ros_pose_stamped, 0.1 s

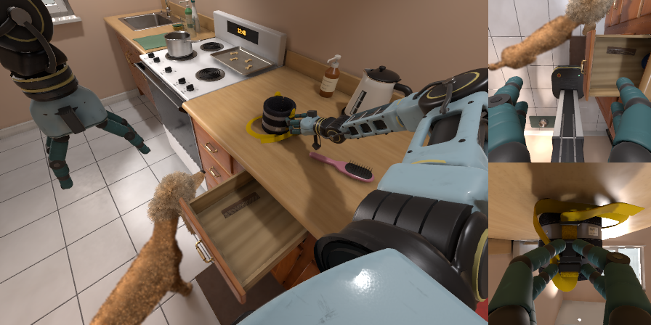R 518 -608 269, 88 -11 -45, 12 99 0, 7, tips 19 -12 131, 19 11 131, -19 23 131, -19 -24 132. L 472 -1 494, 0 0 -100, 0 -100 0, 112, tips 19 66 131, 19 -66 131, -19 -66 131, -19 66 131. Camera 111 -44 767, 53 -41 -74, -61 -79 0
right_pose: {position: {x: 0.5184, y: -0.6082, z: 0.2686}, orientation: {x: 0.051, y: 0.851, z: -0.030, w: 0.521}}
right_gripper: {position: 0.0072}
right_thumb: {thumb_x: 0.0190, thumb_y: -0.0122, thumb_z: 0.1311}
right_index: {index_x: 0.0186, index_y: 0.0112, index_z: 0.1313}
right_middle: {middle_x: -0.0186, middle_y: 0.0230, middle_z: 0.1313}
right_ring: {ring_x: -0.0186, ring_y: -0.0236, ring_z: 0.1316}
left_pose: {position: {x: 0.4720, y: -0.0012, z: 0.4937}, orientation: {x: 1.000, y: 0.001, z: 0.002, w: 0.001}}
left_gripper: {position: 0.1117}
left_thumb: {thumb_x: 0.0186, thumb_y: 0.0661, thumb_z: 0.1310}
left_index: {index_x: 0.0186, index_y: -0.0661, index_z: 0.1310}
left_middle: {middle_x: -0.0186, middle_y: -0.0661, middle_z: 0.1310}
left_ring: {ring_x: -0.0186, ring_y: 0.0662, ring_z: 0.1310}

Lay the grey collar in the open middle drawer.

right_pose: {position: {x: 0.5187, y: -0.6081, z: 0.2685}, orientation: {x: 0.051, y: 0.851, z: -0.030, w: 0.521}}
right_gripper: {position: 0.0000}
right_thumb: {thumb_x: 0.0190, thumb_y: 0.0068, thumb_z: 0.1201}
right_index: {index_x: 0.0186, index_y: -0.0178, index_z: 0.1133}
right_middle: {middle_x: -0.0186, middle_y: -0.0110, middle_z: 0.1153}
right_ring: {ring_x: -0.0186, ring_y: 0.0104, ring_z: 0.1156}
left_pose: {position: {x: 0.4720, y: -0.0012, z: 0.4937}, orientation: {x: 1.000, y: 0.001, z: 0.001, w: 0.001}}
